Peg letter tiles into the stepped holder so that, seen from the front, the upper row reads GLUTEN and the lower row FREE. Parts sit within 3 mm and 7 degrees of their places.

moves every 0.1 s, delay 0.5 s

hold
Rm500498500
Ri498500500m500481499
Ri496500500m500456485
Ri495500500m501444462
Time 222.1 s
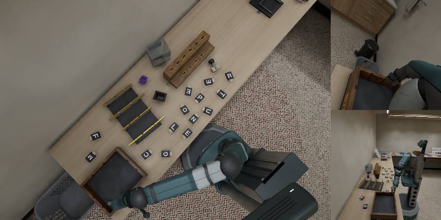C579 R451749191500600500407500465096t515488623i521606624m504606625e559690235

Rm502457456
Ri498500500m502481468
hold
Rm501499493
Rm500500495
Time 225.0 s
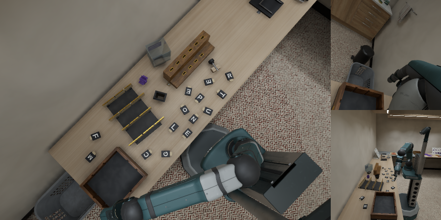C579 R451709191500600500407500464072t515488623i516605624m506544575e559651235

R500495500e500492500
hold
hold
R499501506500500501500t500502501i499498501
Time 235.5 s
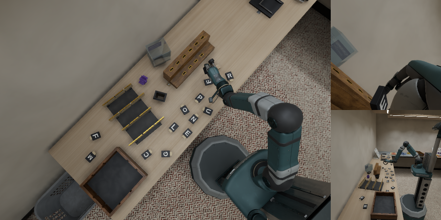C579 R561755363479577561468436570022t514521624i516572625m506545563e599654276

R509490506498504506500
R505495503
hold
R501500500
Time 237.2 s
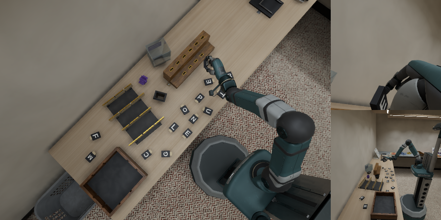C579 R548742360458574553488438577022t514521624i516572625m506545564e597648267

B500500579
B500500578
B500500576
R499500500 B500500572
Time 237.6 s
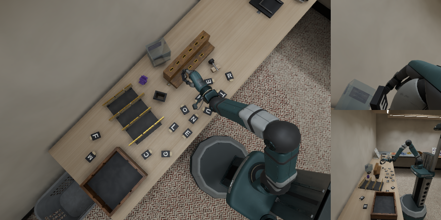C579 R517742338448574542472438573022t514521624i516572625m506545564e585648258

B500500567
R500500500 B500500560
B500500552
B500500543
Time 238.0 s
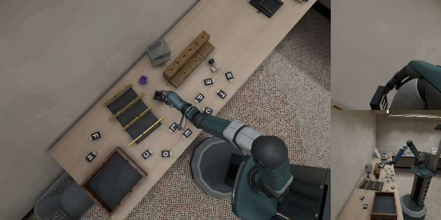C579 R490741308439574529455438564022t514521624i516572625m506545564e575648246

R500500501 B500500534
B500500524
B500500513
R501500501t501507499i500493499 B503500505
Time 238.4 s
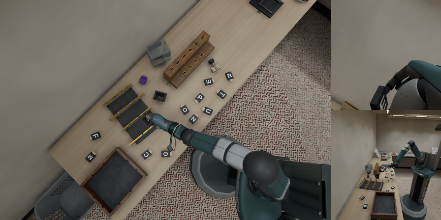C579 R474742280435574517444438555022t514521624i516572625m506545564e570648236

B513500505
B526500511
B540500517
B550501522
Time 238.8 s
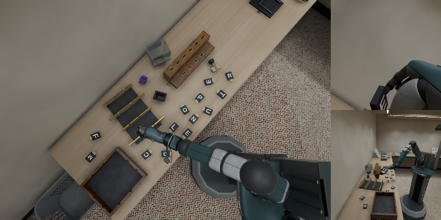C579 R469742268434574512440438550022t514521624i516572625m506545564e568648231

B557501526
R499500499 B559501526
B557501524
B552501523
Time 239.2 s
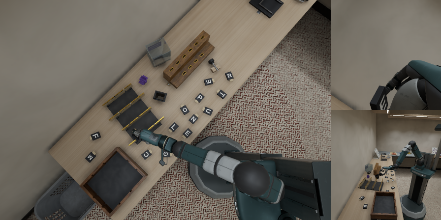C579 R458741264433574510439438549022t515521624i515572625m506545564e557648229

B542501519
R501499501 B530501513
B515500506
hold
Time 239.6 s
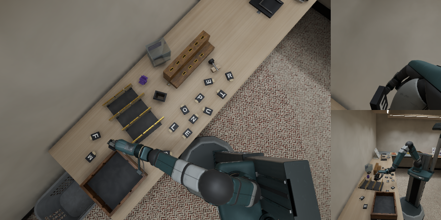C579 R429742249433574505435438544022t515521624i515572625m506545564e531648223

hold
R502500506499501500500 B500500500
R502502513498503500500
R506503526497506501500
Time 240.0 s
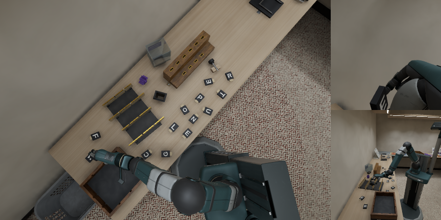C579 R413742241433574502433438541022t515521624i515572625m506545564e516648218

R510503537496508501500t500506499i501494499m500500501
R514504547495510501500
R516505553494512501500
R520505556494513502500t500507499i501493499
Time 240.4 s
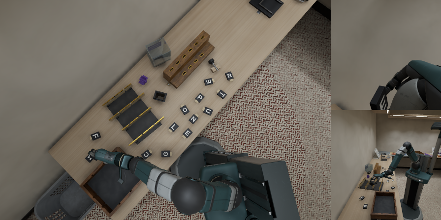C579 R414742243433574503434438543022t515521624i515572625m506545564e517648219

R523504556494513502500t500508499i501492499m500500499
R525504555494513502500t500510498i501490498
R527505554494513502500t501511498i501489498
R530505553494513502500t501512497i501488497m500500499
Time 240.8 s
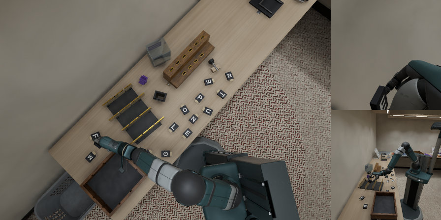C579 R419744262432573507442441557022t515521624i515572625m506545565e517649226

R532505552494513502500t502513497i502487497
R534504551494513502500
R536504550494513502500
R538505548494513502500t501514497i501486497
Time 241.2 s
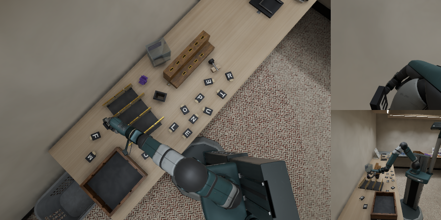C579 R429746286431572513457446572022t514521624i515572625m506545564e520651234

R540505547494513503500
R543505545494513503500t501515497
R544504543494513503500
R546504542494513503500
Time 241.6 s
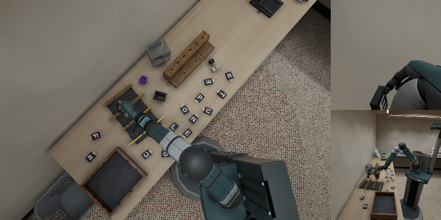C579 R443747308432571519473452584021t515522624i516571625m506545563e525652243

R548505540495513503500
R550505538495513503500t501514498
R551505536494513504500
R550504535495513504500
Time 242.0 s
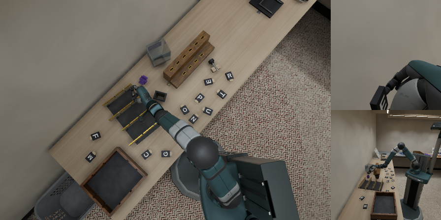C579 R460750327433570525492460591021t515522624i515571625m506545563e530653250

R548504535495513504500t501513497i502488497
R545504537495512504500t501512498i502489498
R542504539496511503500t501511498
R539504541496510503500i501490498
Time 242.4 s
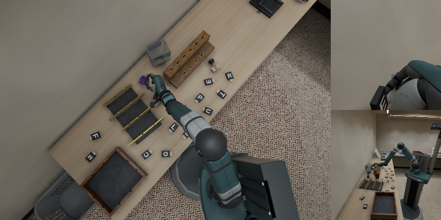C579 R481752344435569532513468594021t515522624i515571625m506545563e538655256

R538503541496510503500
R539503541497510503500t501510498
R540503540497510503500
R542503539497510504500
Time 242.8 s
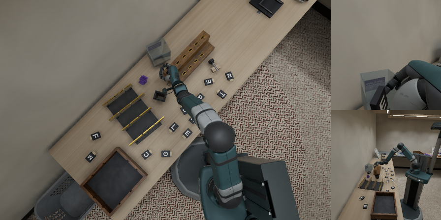C579 R499754360437568538531477592022t515522625i516571625m506545563e545658262

R544503538497510504500
R546503537497510503500
R547503536497510503500
R548504534497510504500
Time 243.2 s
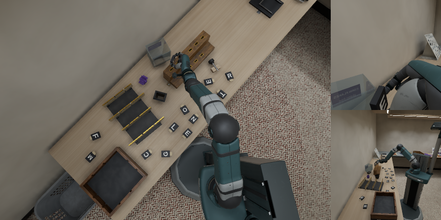C579 R515755378440567543545484588022t515521624i515571625m506545563e550664270

R547504531497509504500
R538506527498507503500
R527509523499505502500
R513511517499503501500
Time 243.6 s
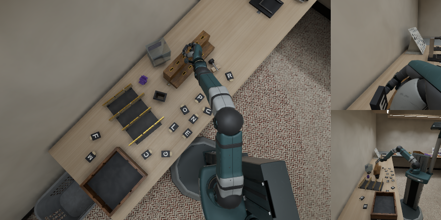C579 R534757395443566549559491581022t515521624i515571625m506545563e557672277

R503510512i501491498
R498507507t500506499i500494499
R498505504500500500500t500504499i500495499m500500501
R499503501m500500502
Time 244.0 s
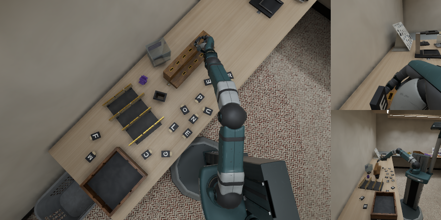C579 R549760408445565552567497574022t515521624i515571625m506545563e563682282

R499501500501500500500t500505499i501495499
Rt501507499
Ri501494499
Rt501508499i501493499m500500499
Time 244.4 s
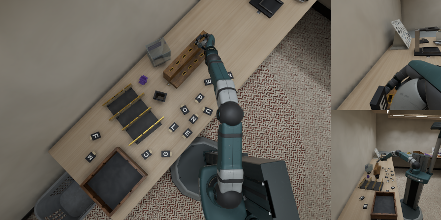C579 R550763412445566552568498574022t514521624i515572625m506545563e563688285

hold
R499501499
R499503500499500501500m500500499
R499504500
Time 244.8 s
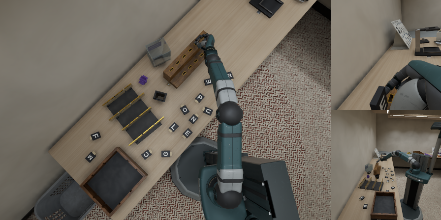C579 R549763412445565552568498574022t515521624i516572625m506545565e563689285

R500505500
R500507500
R500508500
R500509500
R500507500
R500505500
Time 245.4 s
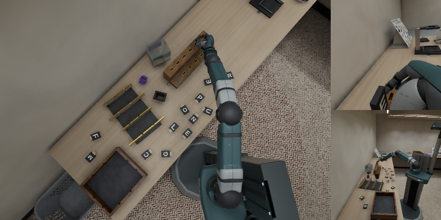C579 R549765412445565552568499573022t515521624i516572625m506545563e563690285

hold
hold
hold
R500500499t500503500i500496500
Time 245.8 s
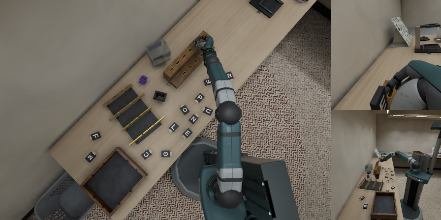C579 R549768412445565552568499573022t515521624i516572625m506545563e563692286

Rt501500500i500499500
R499500499t500498500i500502500
Rt500496500i500504500
R500499499t500493500i500507500m500499503
R501497498t500494500i500506500m500499506
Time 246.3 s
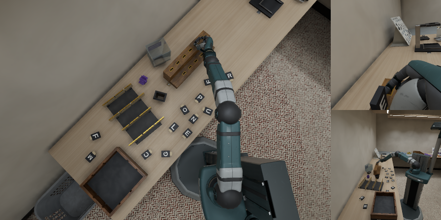C579 R549769412445565552568499573022t515521624i516572625m506545563e563692286

R504492495500501500500m500499507
R506488492i500501500m500500506
R502482488499500500500m500500505
R494478484499499499500t501496500i500504500
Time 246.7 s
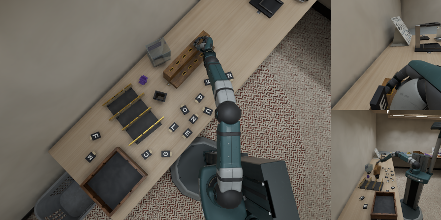C579 R549769411445565552568499573027t515518624i515575626m506545563e563692286

R479476481499496499500m500500502
R465475479499494499500m500500501
R456475476498492498500t500498500
R452475474498491498500
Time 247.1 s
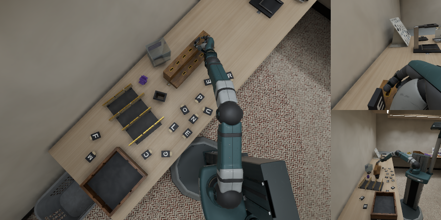C579 R550766409445565552568499573033t515513624i515580626m506543571e563685284

R450475472498491498500
R451477471498491498500
R455481472498492498500
R461486475498493499500
